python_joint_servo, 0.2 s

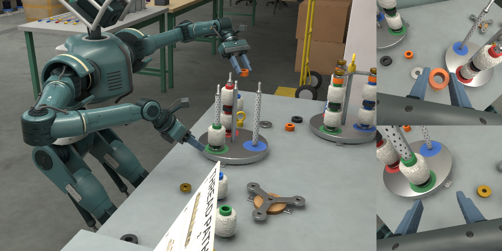R joints 84 70 -88 124 -103 41 13, 475 -175 93, 53 53 -66, 71 -70 0, 63. L joints 101 68 -83 110 -83 57 3, 523 226 220, 57 -47 -67, -65 -76 -1, 35. Torso joints 237. Base. Camera 879 -1309 698, -32 85 -41, 93 36 0
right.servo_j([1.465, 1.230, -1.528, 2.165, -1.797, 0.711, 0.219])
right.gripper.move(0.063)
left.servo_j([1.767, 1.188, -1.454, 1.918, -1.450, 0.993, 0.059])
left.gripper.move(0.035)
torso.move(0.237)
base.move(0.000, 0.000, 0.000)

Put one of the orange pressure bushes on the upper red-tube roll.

right.servo_j([1.441, 1.366, -1.512, 2.150, -1.691, 0.693, 0.084])
left.servo_j([1.810, 1.077, -1.415, 1.899, -1.436, 1.042, 0.121])
left.gripper.move(0.000)
